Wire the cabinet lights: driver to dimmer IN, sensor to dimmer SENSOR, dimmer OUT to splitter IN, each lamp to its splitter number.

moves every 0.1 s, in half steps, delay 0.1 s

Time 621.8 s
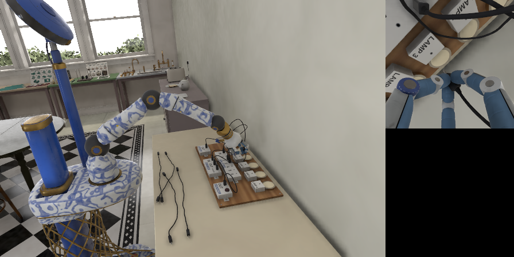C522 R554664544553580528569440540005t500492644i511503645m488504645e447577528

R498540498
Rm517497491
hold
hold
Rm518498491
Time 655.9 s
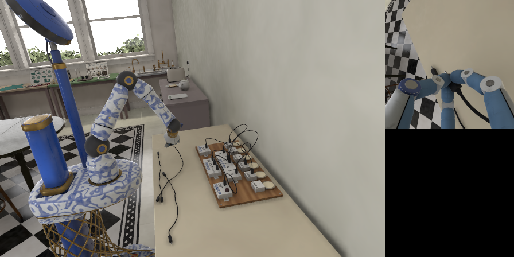C522 R453664593478572565542568439005t500493645i512503645m488503645e418555543

R578438419491448453500
R584448418491448451500t500503499
R586456416491448451500
R586466414491450453500
R588474414491450453500
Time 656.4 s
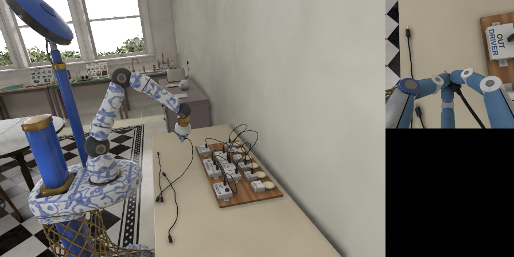C522 R474649571486585551588535467005t500492645i511503645m488503645e416550534

R590478416491448451500m515495492e523510484
R590478414491448451500e525510482
R588480414491450453500e528510476
R588480414491450451500m515496492e530512470
R588480414491450451500i485495491
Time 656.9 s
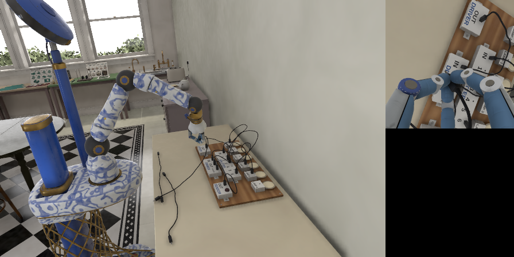C522 R499643548503591542599492512005t500492645i511503645m488503645e423553528

R588480416491450451500t500508496i487496494m513497494
R594482418491450451500
R597490429493452453500
R592514472495456458500i486495493
R581544516495464464500m513495493
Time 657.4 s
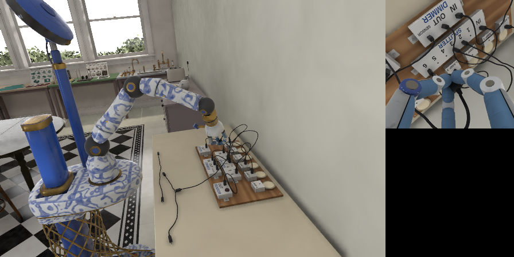C522 R524638526523588542571456555004t500494645i512504646m488504645e434560517

R554580530496478476500
R528608524499488486500e538544505
R511612515
R501602510
R498582506
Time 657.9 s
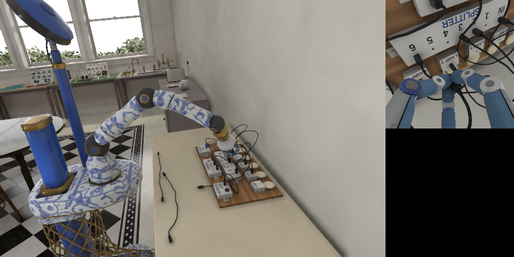C522 R537656530531584545549446568004t500494645i511504646m488504645e446572515

R498562502
R500532502
R500512500
hold
hold
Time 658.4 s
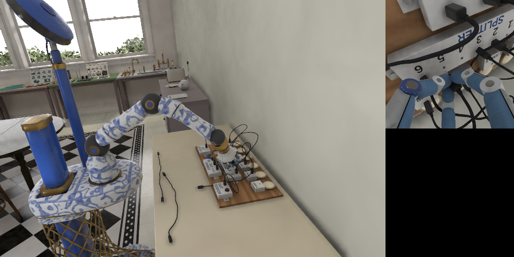C522 R537672531531584545549445568004t500494645i511504646m488504645e450578514

hold
R502508504500500498500
R504518504502500494500
R504518504
R504514502
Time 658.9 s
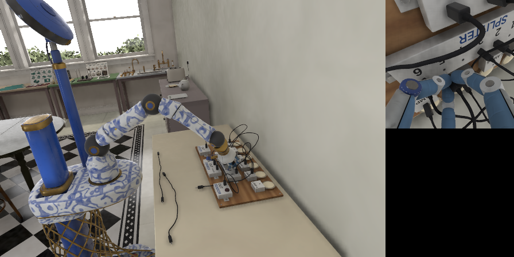C522 R538674531533583546548444567004t500494645i511504646m488504645e450578514

R502514502
R502514500
hold
R500504500
hold
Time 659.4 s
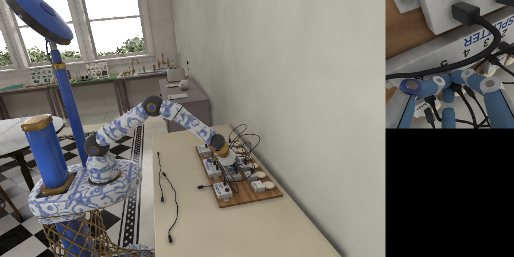C522 R538677531533582546548443567004t500494644i511504646m488504645e451580513

hold
hold
R500504498t500508496i484493491m515494492
R500508498t500509495i483493490m517493491
R500512498i483492490
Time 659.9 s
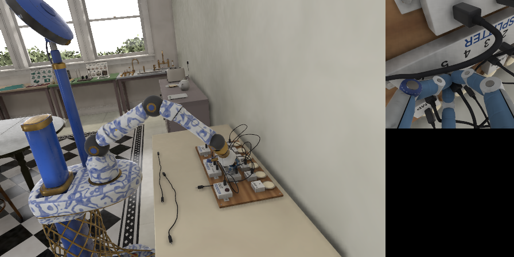C522 R538677531533582546548443567003t500495644i511504646m489504645e451580513

R500514500m517492490
R500516500
R500516500t500508495i482492490
hold
hold
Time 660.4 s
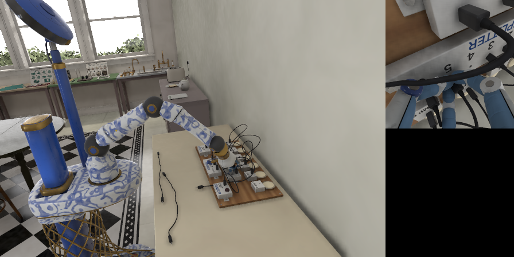C522 R538679531534582546547443567002t500497643i511505646m489505645e452581512

hold
hold
hold
hold
hold
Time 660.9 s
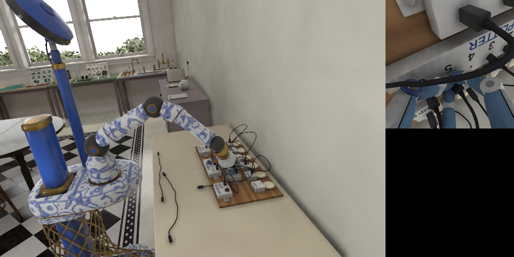C522 R538679531534582546547443567002t500498643i511505646m489505645e452581512

hold
hold
hold
hold
hold
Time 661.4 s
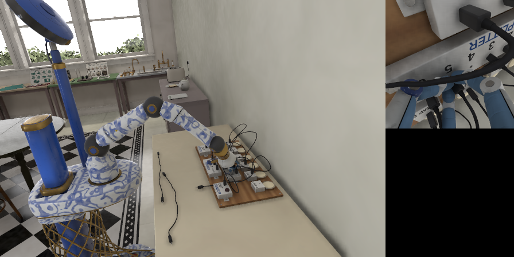C522 R538679531534582546548443567002t500498643i511505646m489505645e452581512

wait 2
R500504500t500503498i485493491m515494492
R500500500t500495501i493498496m506498497
R500500500t500486503i502503500m498503500
R500498500t500485504i505505501m495505501
R498494498t500487504i505506501m495506501
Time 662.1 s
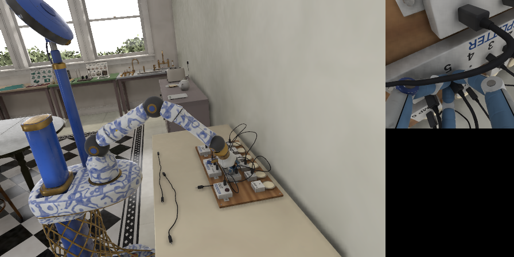C522 R538679531534582546548443567008t500492643i513505646m487505646e452581512

R496490496t500487504m496505501
R494480494t500488504i501501500m498501501
R493468489t500487503i502501500m498501500
R487450479t500493501
R478434468t500501499e470458498
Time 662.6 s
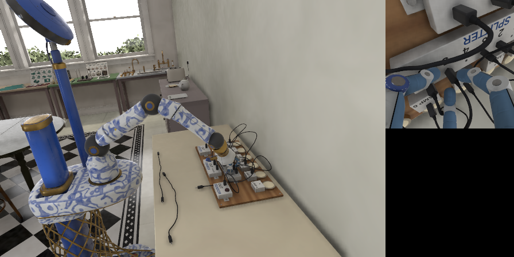C522 R537673529533582546548443567028t500475648i517510647m482510647e450578512

R471420462t500504499
R467408456t500504499
R467408454
R469418458
R476430466
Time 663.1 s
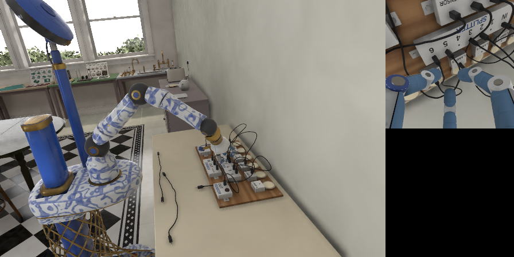C522 R529651518534582546548443567027t500478646i518511647m481511646e439565510

R482444473
R489468483
hold
R500500500
hold
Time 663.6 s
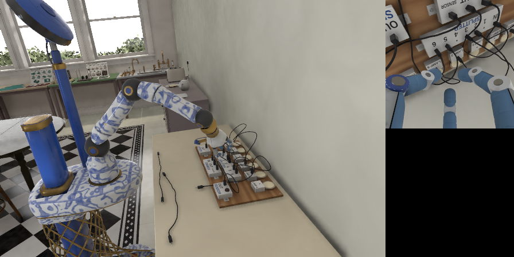C522 R526642514533582546548443567027t500478646i518511647m481511646e434559508

B500499500
B502491500
B506477500
B509462499
B512451499
B512448499
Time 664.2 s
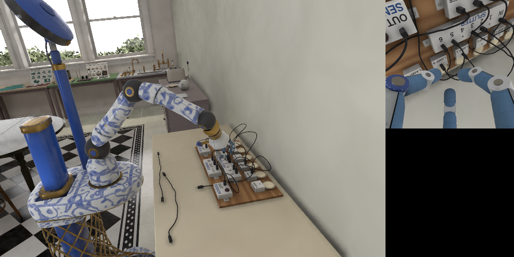C522 R529642506533583545548444567027t500478646i518511647m481511646e437559499

B511452499
B509461499
B506476500
hold
hold
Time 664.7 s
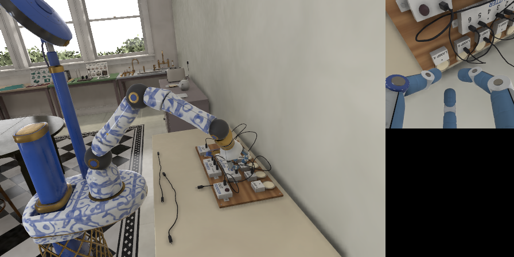C522 R538642483533582546548443567027t500478646i518511647m481511646e446559478

hold
hold
hold
hold
R479512517498504506500
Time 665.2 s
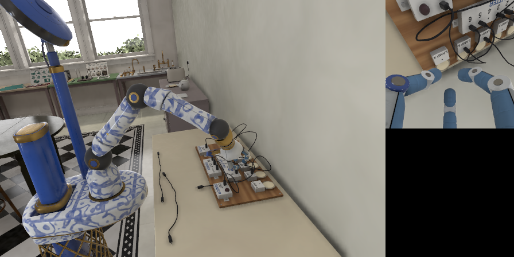C522 R538642484533582546548443567027t500478646i518511647m481511646e446559478

R458524531493512514500
R451526541486524529500
R453526541481534545500
R457528539478540553500
R459528537476542553500
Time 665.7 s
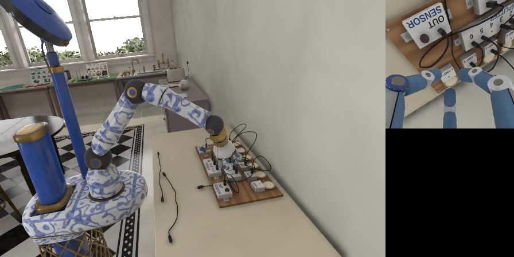C522 R529647490525590536564456564027t500478646i518511647m481511646e443557487

R457528537474542554500
R460532535474542554500
R462536534476542553500
R462540532476542553500
R462544528476542555500
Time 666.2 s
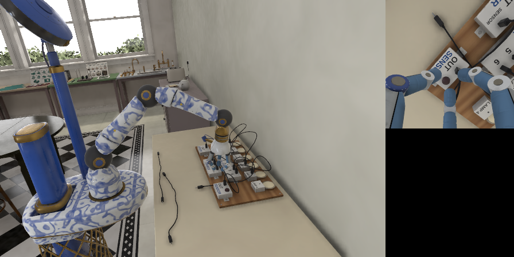C522 R516656499483598512594512533027t500478646i518511647m481511646e451567502

R464548524478540553500e557596524
R467558520479538549500
R469564518483530539500
R473562510490518523500
R480552505
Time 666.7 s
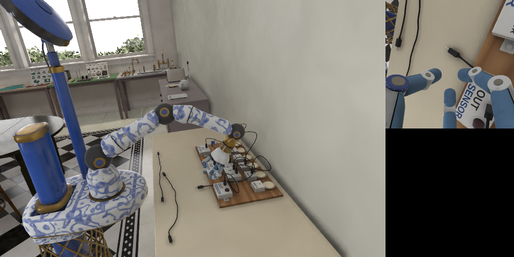C522 R506670505445583506583556494027t500478646i518511647m481511646e464591508

R488530503
hold
hold
hold
R484512507502494506500
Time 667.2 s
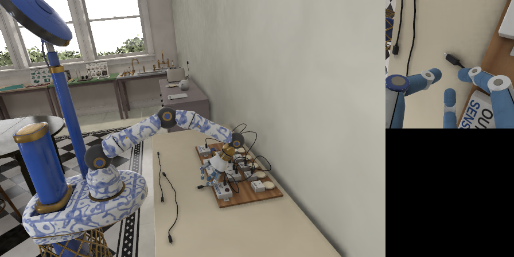C522 R503677506442581507580559491027t500478646i518511647m481511646e465594509

R469528516501488514500
R465536518501486516500
R471534514501486514500
R479530509501490510500
R488524505t500502500i498498500m502499500
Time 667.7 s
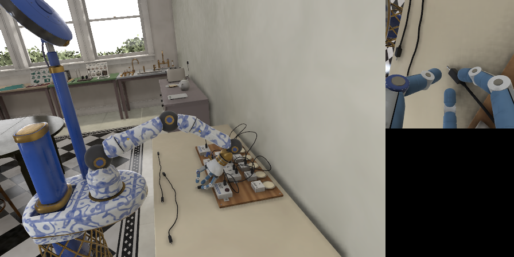C522 R495684510433574501574567500027t500478646i518511647m481511646e466599512

R494520502t500504500i496497500m504497500
R498516500t500504500i496497500
R500514500t500504500i495498500m504498500
R500514500t500504501i496500501m504500501
R500512500t500504500i496501501m504501501
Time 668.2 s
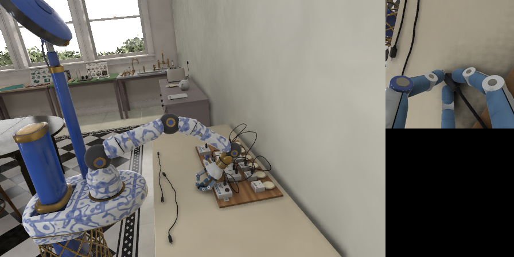C522 R494688510432573500573568500014t500483646i513504645m486504645e466602512

R498510500t500505500i500505501m499505501
Rt500503498i496504499m503504500
Rt500507496i491501497m508501497
Rt500511494i487498494m513498494
Ri486497494m513498494
Ri487498494
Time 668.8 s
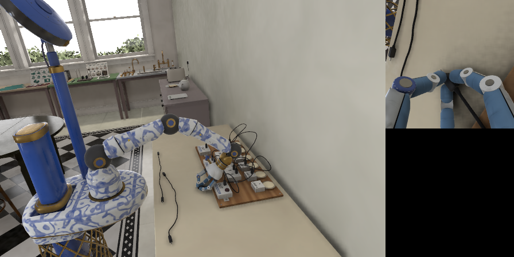C522 R494689510432573500573568500009t500486646i512502645m488502644e467603512

R500504500
R498494500
R498482500
R500470500
R502462500t500504498i486495493m514495493
R500464500i486495492
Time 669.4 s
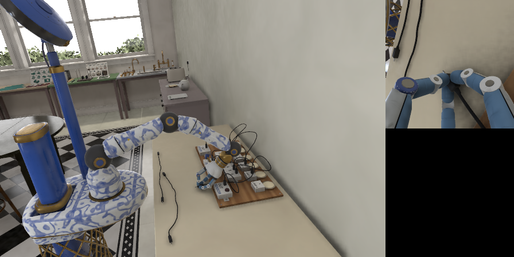C522 R494685510432573500573568500006t500491644i511503645m488504645e466600512

R500470500
R500482498
Rt500503499m515496492
Ri485496492
hold
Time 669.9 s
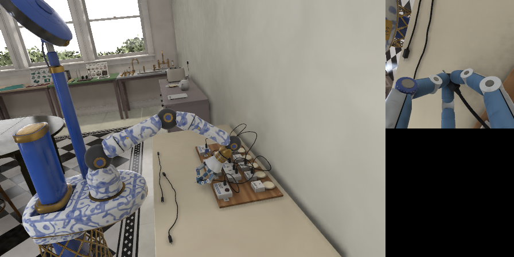C522 R494679510432573500573568500006t500491644i511503645m488504645e465596512

R500496504
R507472516
R514444531498500494500
R521416545497502480500e468446524
R524400556496504468500t500503499m516496492
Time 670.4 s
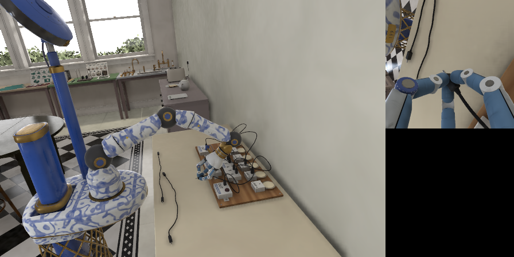C522 R496673513433575500575567500006t500490645i511503645m488504645e463594513

R530396568497506458500t500501500i484497492m516497492
R537402575497506450500t500499500i485498492m515498492
R545414583496506446500m515499493
R552432590495506448500t500504497i487497493m512497494
R560448598495506448500i487497494
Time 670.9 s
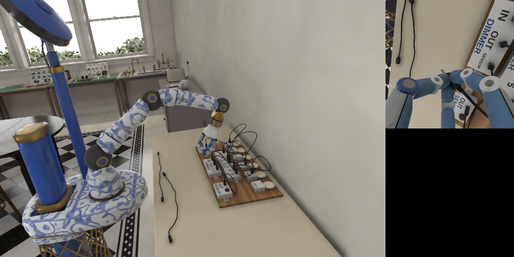C522 R506648532468595499594532494005t500492644i511502645m488503645e448574520

R563462602496506446500
R565472603496506446500t500502499
R569478603496506446500i487497493
R578486597496504446500
R586496586496504444500m513498494
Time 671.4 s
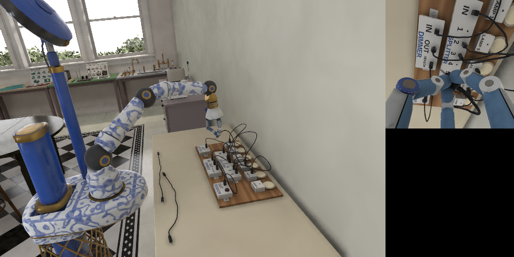C522 R524638558515599495598485487004t500494642i511502645m488502645e440575531

R597520555496504446500e501562544
R597548522497504452500
R574584503498502464500
R542608497499500478500
R518612495499500490500
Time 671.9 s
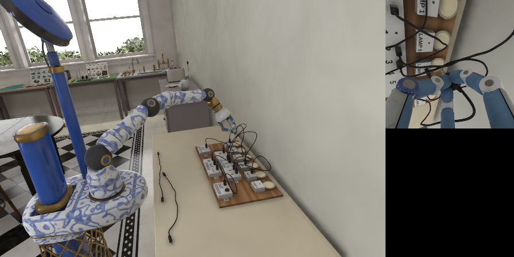C522 R548646570554584490582446484004t500494642i511502645m488502645e441591541

R508604495
R504586494
R502562496t500501500
R500534498
Rt500503499m513497494
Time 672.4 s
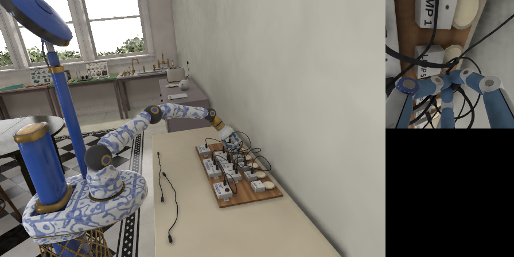C522 R551670569557581490580442485004t500494643i511502645m488502645e442601545

R498502498
Ri486497494
R500500500
hold
Rm514497494
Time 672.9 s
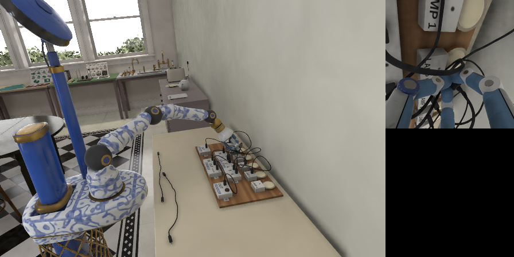C522 R551672569557581490580442485003t500494643i511502645m488502645e442602545

R500496500t500503499
R498478502
R496460504500500498500i485496493m514496493
R487456509499500492500t500503498
R479468515497500486500m515496493
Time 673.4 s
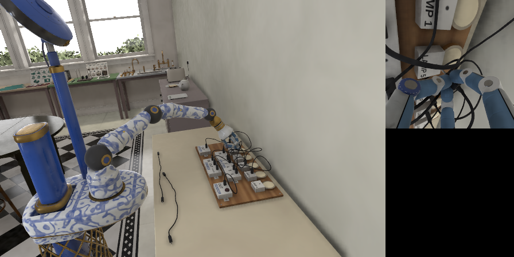C522 R551668570558581490580442485003t500495643i511502646m488502645e441599545

R479500513497500482500t500504498i485496492
R485528507495500480500
R496544500495500484500
R502546494497500488500
R511530483499500492500
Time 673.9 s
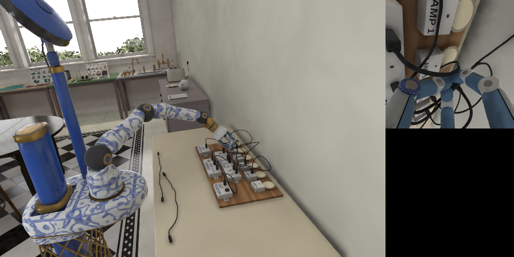C522 R547669572569571487570430487003t500495643i511502646m488502646e431601553

R518512477
R513502483
hold
hold
hold
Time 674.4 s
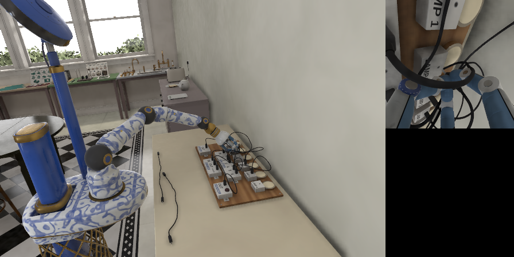C522 R550673568571569487568427487003t500495643i511502646m488502646e432603553

hold
hold
hold
hold
R500506496
R502512494502500498500
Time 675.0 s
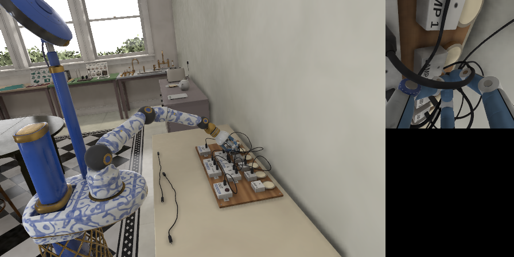C522 R550673568571569487568427487003t500495643i511502646m488502646e432603553

R504512494
R502510494
R502512496
R500514498
R500510500
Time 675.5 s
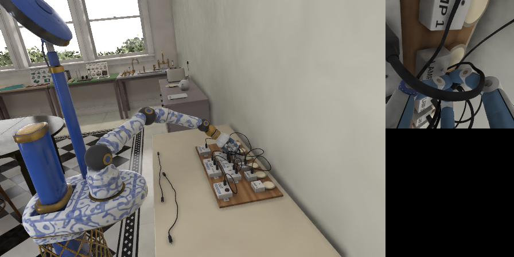C522 R551676567572568487567427487003t500495643i511502646m488502646e432605553

hold
hold
hold
R500504500t500505497i482494490m518495490
R498506500t500506497i481494489m518494490
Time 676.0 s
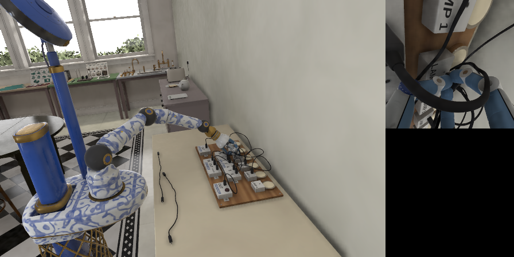C522 R550677567572568487567427487002t500496643i511502646m488502646e433605553

R498510500
R500512500m518494490
R500514500i481493489m519494490
R502516498
R502516498
